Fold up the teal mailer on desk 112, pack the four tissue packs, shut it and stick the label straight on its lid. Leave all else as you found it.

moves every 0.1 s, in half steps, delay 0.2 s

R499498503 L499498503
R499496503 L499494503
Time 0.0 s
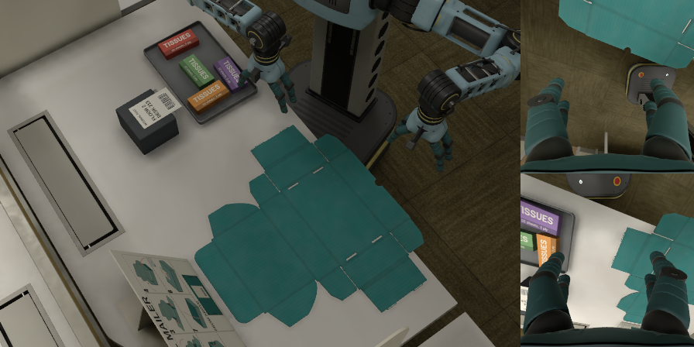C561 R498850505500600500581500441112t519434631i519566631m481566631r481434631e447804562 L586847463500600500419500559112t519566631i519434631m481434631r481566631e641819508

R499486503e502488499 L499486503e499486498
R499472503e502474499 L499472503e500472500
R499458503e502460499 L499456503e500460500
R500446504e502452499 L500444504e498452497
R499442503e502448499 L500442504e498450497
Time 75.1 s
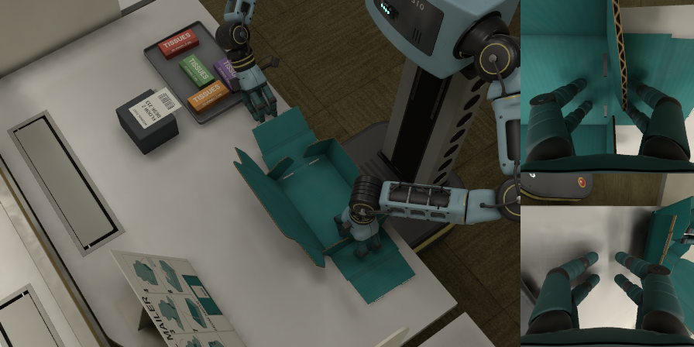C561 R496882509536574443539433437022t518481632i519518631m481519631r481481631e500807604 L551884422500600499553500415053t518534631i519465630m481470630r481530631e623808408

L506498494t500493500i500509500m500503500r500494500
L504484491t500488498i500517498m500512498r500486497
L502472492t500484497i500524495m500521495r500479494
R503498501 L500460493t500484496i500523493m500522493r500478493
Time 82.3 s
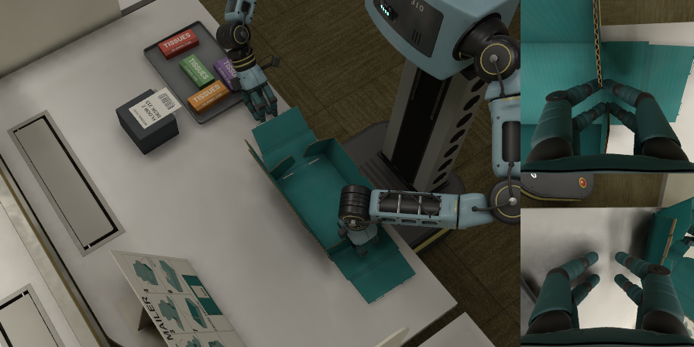C561 R497882510536574443540433437022t518481632i519518631m481519631r481481631e501806605 L552880420515598509553500415000t519500627i519486629m481493626r481508626e618807408

R512500484497500499500
R526500457494500497500
R541484431490500494500
R550460418486500492500
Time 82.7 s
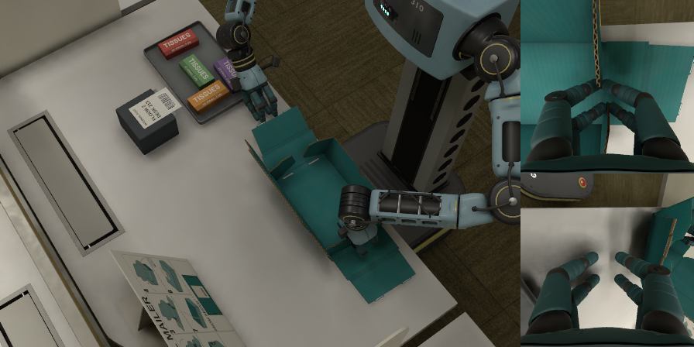C561 R497882509536574443539433437022t518481632i519518631m481519631r481481631e501807605 L552880420515598509553500415000t519499627i519485629m481493626r481508626e618807408

R556436413486500492500
R560424411
R556428413496500500500 L503506501497500506500
R553442419499500505500i500501501 L503514501492500514500
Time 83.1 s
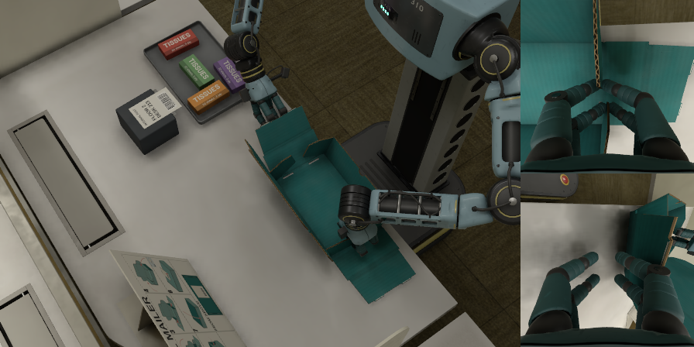C561 R505876496539568438536427442022t518481632i519518631m481519631r481481631e500811600 L552880420515598509553500415000t519499627i519485629m481493626r481508626e618807408

R550462426502500512500 L503522501487500521500
R548478431511502519500 L502526503486500524500
R536490447514502520500i500502501 L499524510488500519500
Ri500503501 L495518519493500511500
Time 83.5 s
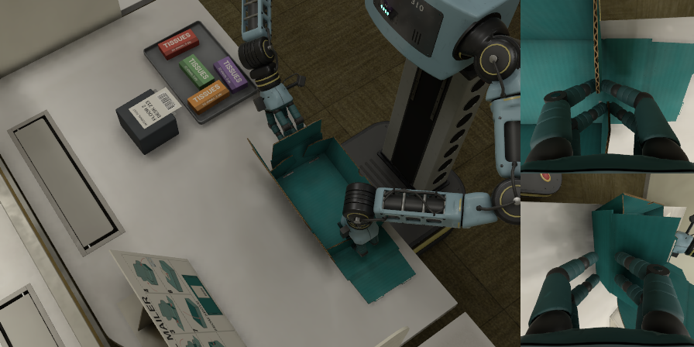C561 R513867483538568437537427443021t518481632i519518631m481518631r481481631e497815591 L552880420510599507553500415000t519498626i519484629m481493626r481508626e621807408

R507498489i500505501 L488514528
Ri500507502 L486510531
Ri500507502m500501501 L488512523
Ri500508502 L493520516
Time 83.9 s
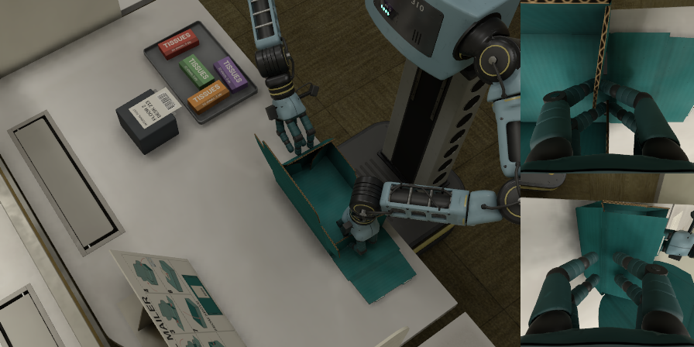C561 R518865475531575442544434439019t518481632i519515630m481518631r481481631e496818583 L551884422500600500553500415000t518496625i519482630m481493626r481508626e623808408

Ri500509502 L496522509t500502502i500508498
Ri500509502 Lt500502502
R500502500i500509502m500501500
Ri500509502 Lt501496499
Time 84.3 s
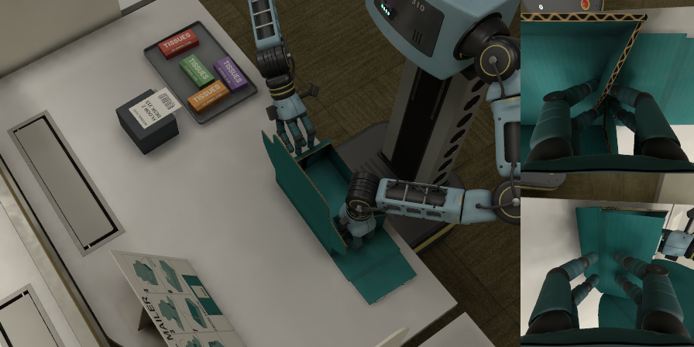C561 R518865475530575442544435439020t518481632i519516630m481519631r481481631e496818583 L549885425500600500553500415000t518498626i519484629m481493626r481508627e621809409

Lt501493498
Ri500509502 Li500502500
R508506493506502506500
R514514485516502516500
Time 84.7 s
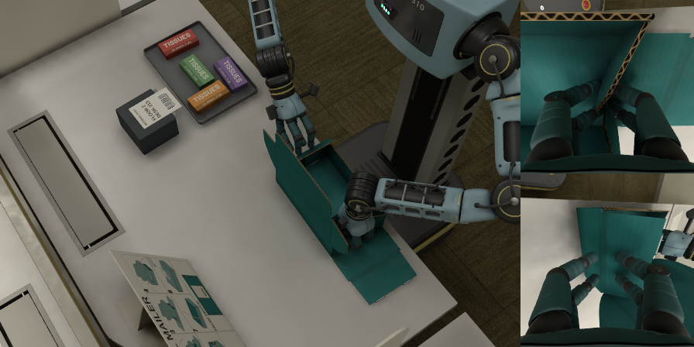C561 R518865475530575441544434439021t518481632i519518631m481519631r481481631e496818583 L549885425500600501553500415000t518501628i519486628m481493626r481509627e621810409

R518522483524504526500
R515528487530506532500
R510532494531506535500
R508536498534508536500
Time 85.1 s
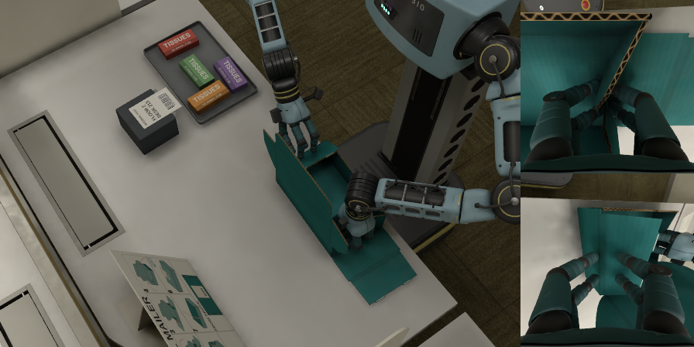C561 R520866473524581447548442434024t518481632i519521631m481519631r481481631e496819578 L549885425501600501553500415000t518500628i519485628m481493626r481508627e621810409

R507542500534508536500i500501501
R507546500534508536500i500498501
R505552501533508534500i500497500
R505554501533510534500i500494500m500499500e540530429
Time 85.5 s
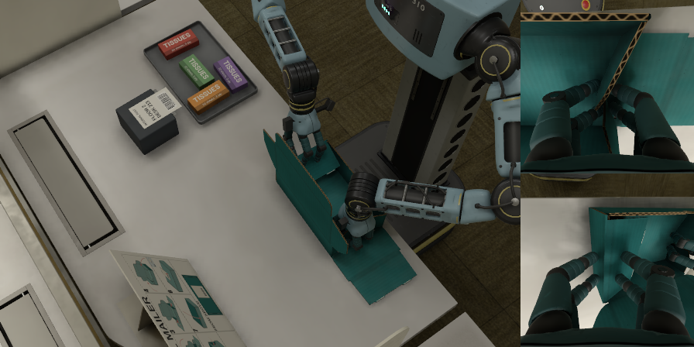C561 R521872472504593463554466423030t518481632i519526632m481519631r481481631e497822566 L549885425500600501553500415000t518500627i519485628m481493626r481508627e621810409

R504544502528508528500i500493499e543530446
R502526503i500493499m500497500
R500512504508502507500i500493498
Ri500492498m500496499
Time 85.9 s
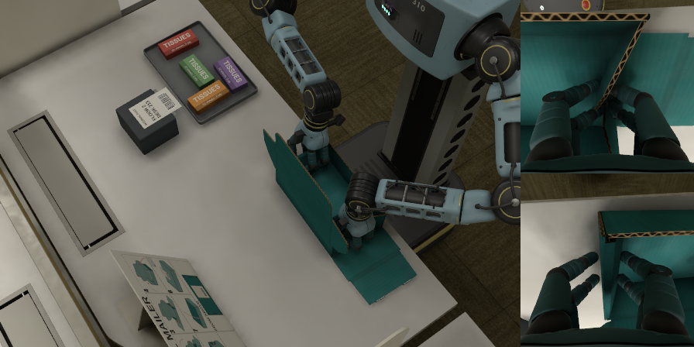C561 R522881472484597481554492416027t518481632i519524633m481521631r481481631e503827554 L549885425500600501553501415000t518499627i519484628m481493626r481508627e621810409

R497506506i500492498
Rt500502500i500493498r500501500
R497506506503500501500t500506500i500496499m500498500r500505500
R497506506506502503500t500506500i500497499m500499500
R497506506509502504500t500501499r500505500
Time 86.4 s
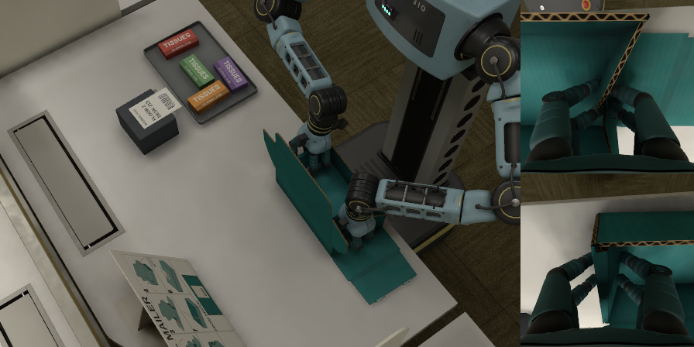C561 R522881472481597484553496416026t518481632i519523632m481521631r481481631e505828552 L549885425500600501553501415000t518499627i519484628m481493626r481508627e621810409

R499508505510502506500t500507497i500488497m500489497r500508497
R499508505503500501500t500516493i500473490m500474490r500521490e507506500
R497506506492496493500t500524488i500461480m500463480r500532481
R496504509483494487500t500525487i500461479m500462478r500534478
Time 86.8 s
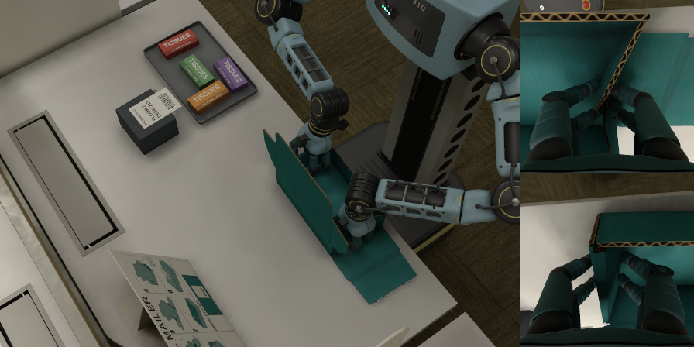C561 R522881472479597487552500415024t518484631i519524632m481522632r481485631e505828550 L549885425500600501553501415000t518499627i519484628m481493626r481508627e621810409

R497502506483494487500i500465481m500466480
R503496501492496493500t500520489i500478487m500474484r500529481
R503494498506500503500i500477487
R503494498511502507500
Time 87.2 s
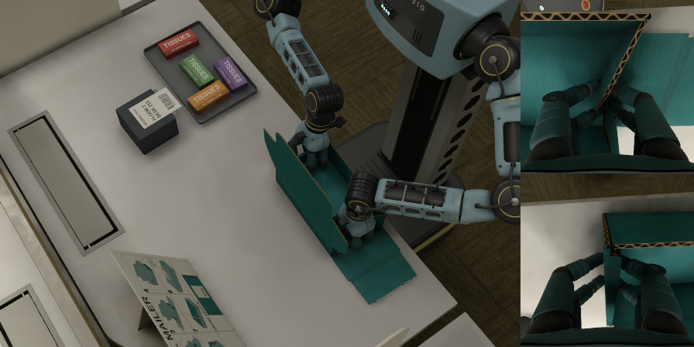C561 R521882473484597480554492416003t518491628i519510628m481510628r481491628e504828556 L549885425501600501553500415000t518499627i519484628m481493626r481508627e621809409

hold
hold
hold
Rt500518491i500478488m500474485r500528483
